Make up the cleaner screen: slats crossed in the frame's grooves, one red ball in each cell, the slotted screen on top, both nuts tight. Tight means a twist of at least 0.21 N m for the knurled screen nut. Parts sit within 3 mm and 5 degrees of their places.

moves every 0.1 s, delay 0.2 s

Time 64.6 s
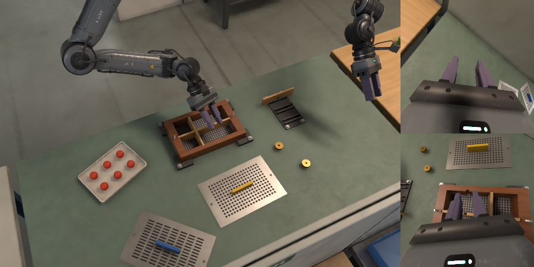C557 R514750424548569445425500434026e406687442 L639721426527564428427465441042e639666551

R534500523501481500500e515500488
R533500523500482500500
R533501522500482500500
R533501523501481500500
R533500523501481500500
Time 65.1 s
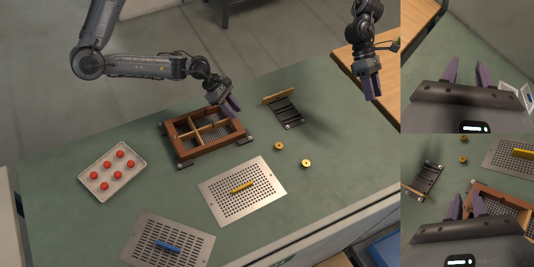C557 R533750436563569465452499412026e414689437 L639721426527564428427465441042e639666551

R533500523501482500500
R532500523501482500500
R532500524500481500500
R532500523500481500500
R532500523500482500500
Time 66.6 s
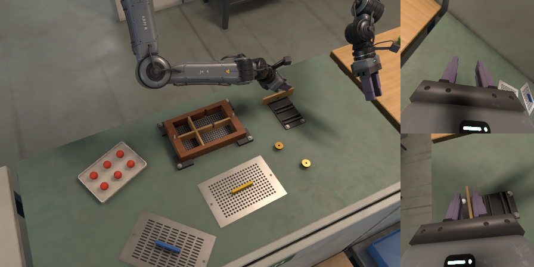C557 R579751468566569529540500408026e461689428 L639721426527564428427465441042e639666551

hold
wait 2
R506505503
R512512505
R511517506
R507519503
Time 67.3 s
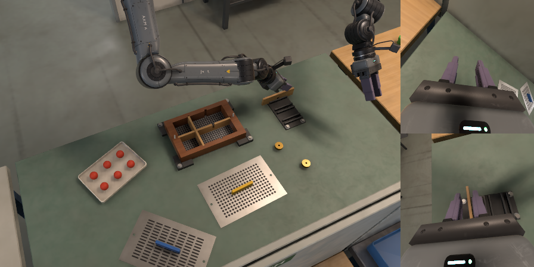C557 R581752469566569529540500408026e464690429 L639721426527564428427465441042e639666551

R503519501
R501516501
R500509500
hold
hold
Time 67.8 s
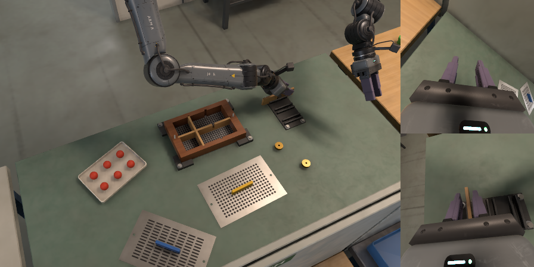C557 R584762470566569529540500408026e467692433 L639721426527564428427465441042e639666551

R500500500500500500474
R500500500
hold
hold
hold
hold
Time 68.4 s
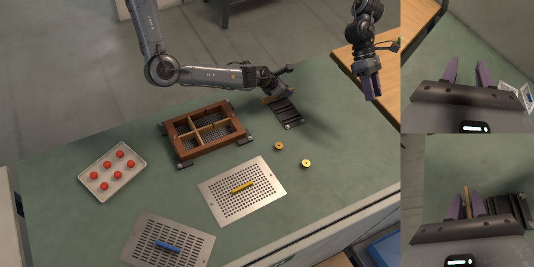C557 R584762470566569529540500408011e467692433 L639721426527564428427465441042e639666551

hold
hold
R500488500
R500476500
R499469499500501501500
R497468497500502500500
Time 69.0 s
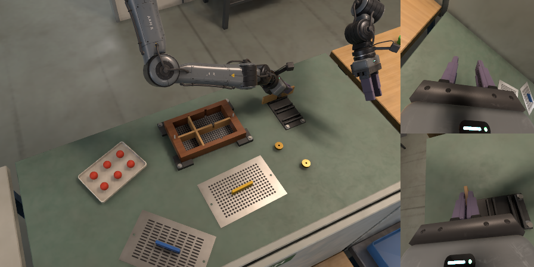C557 R584757470566569529540500408007e466691431 L639721426527564428427465441042e639666551

R490474492500507500500
R482482485500513500500
R476491482500516500500
R474498480500517500500
R474501480500518500500
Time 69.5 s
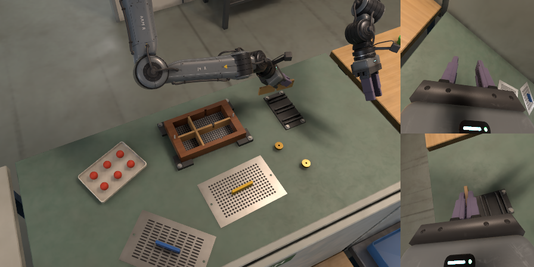C557 R576745464570570516523500403007e456689427 L639721426527564428427465441042e639666551

R474501479500519500500
R474501479500518500500
R473501479500518500500
R473501479500518500500
R472501479500518500500
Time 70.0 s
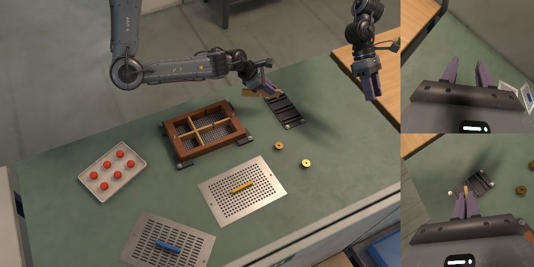C557 R561745453571570492488500401007e438691430 L639721426527564428427465441042e639666551

R472501479499519500500
R472501479499519500500
R472501480500518500500
R472501479500518500500
R472500479499518500500
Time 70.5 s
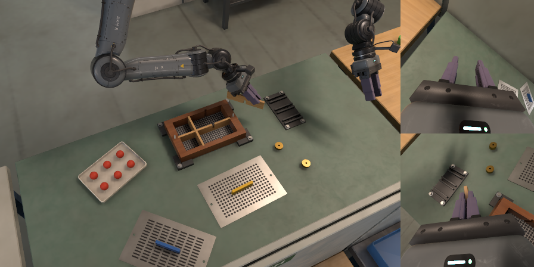C557 R545745442564570468455500411007e425690433 L639721426527564428427465441042e639666551

R472500480499518500500
R472501479499519500500
R472501479499519500500
R472500479500518500500
R471501479500518500500e506503501
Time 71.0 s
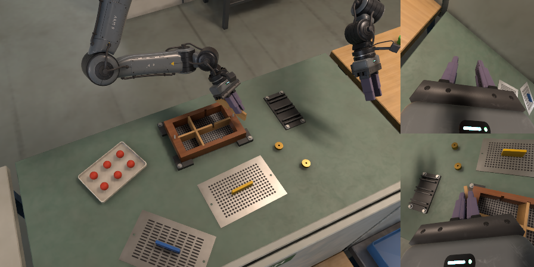C557 R529746431549570447427500432007e421690434 L639721426527564428427465441042e639666551

R471503479499518500500e510505501
R473506482499517501500
R481511485499513501500
R490515491499508500500
R496510496
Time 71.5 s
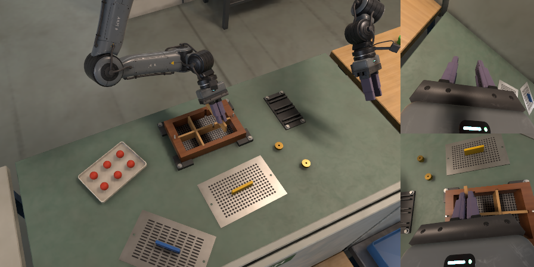C557 R514749421531570435410500457007e424692435 L639721426527564428427465441042e639666551

R499503499500501500500
R500500499
hold
hold
hold
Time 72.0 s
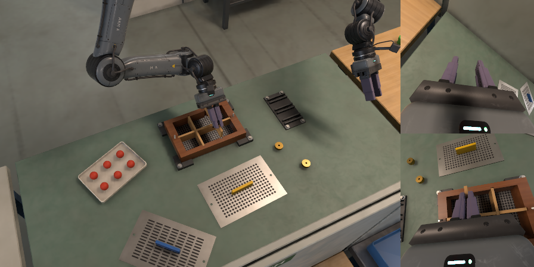C557 R512751420528569434408500460007e424693436 L639721426527564428427465441042e639666551

hold
R500501500
R500503500
R501505499
R501505499
R500505500
R500500500
hold
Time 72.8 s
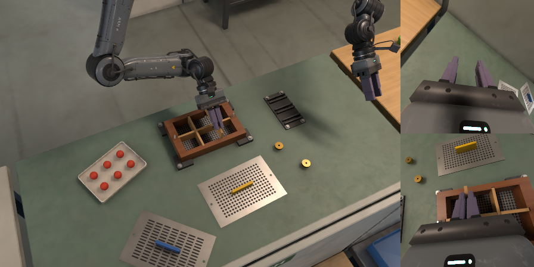C557 R513753420528569434408500461007e423693437 L639721426527564428427465441042e639666551

hold
hold
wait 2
R500495501
R500491501
R500493500
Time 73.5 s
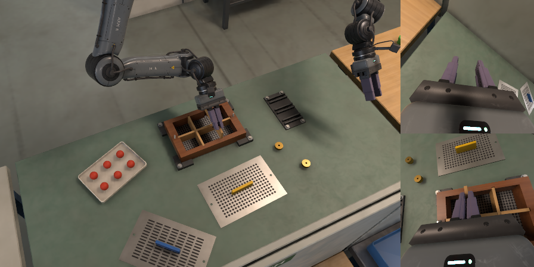C557 R513753420528569434408500461007e424693436 L639721426527564428427465441042e639666551

hold
hold
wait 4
R500501500
R500503500
R499505500
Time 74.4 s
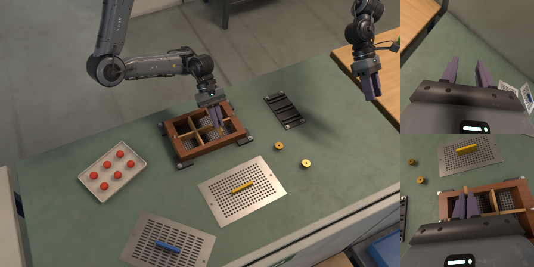C557 R513750420529569434408500460007e424693436 L639721426527564428427465441042e639666551

R499506500
R500505500
R500505500
R500505500
R500505500
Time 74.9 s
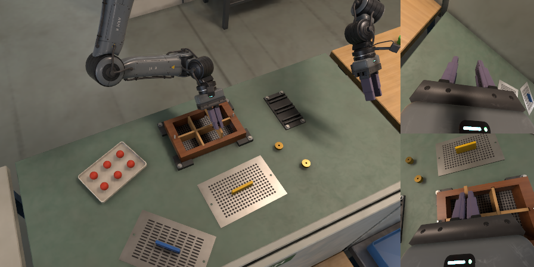C557 R513753420528569434408500461007e423693437 L639721426527564428427465441042e639666551

R500505500
R500505500
R500505500
R500505501
R500505501
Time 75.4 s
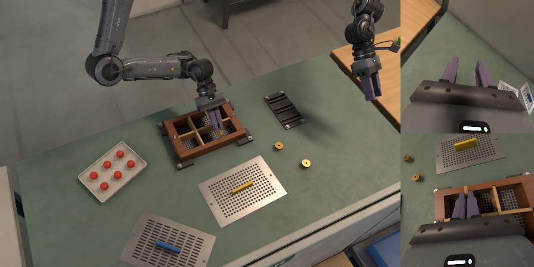C557 R513756420528569434408500461007e423694438 L639721426527564428427465441042e639666551

R500505500
R500505500
R500505500
R500505500
R500505500
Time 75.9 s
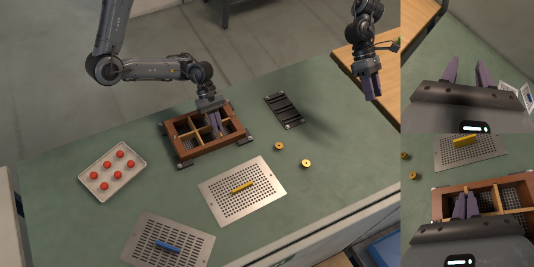C557 R513759420528569434408500460007e423694439 L639721426527564428427465441042e639666551

R500505500
R500505500
R500505500
R500504500500500500519
R500502500
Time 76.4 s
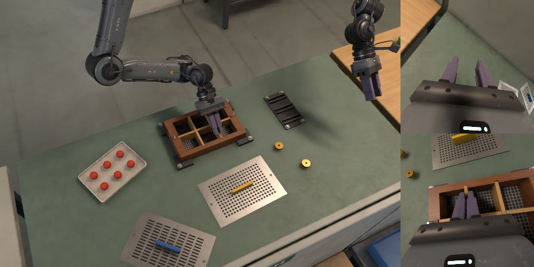C557 R513762420528569434408500461007e422695439 L639721426527564428427465441042e639666551

hold
hold
hold
hold
hold
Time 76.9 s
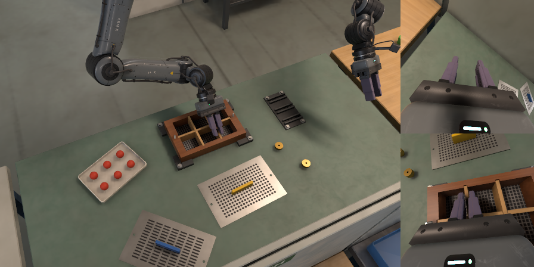C557 R513762420528569434408500461025e422695440 L639721426527564428427465441042e639666551

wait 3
R500488500
R499475500500500500513
R493470499500499500500
R485472496500498500500
R469483494499497500500
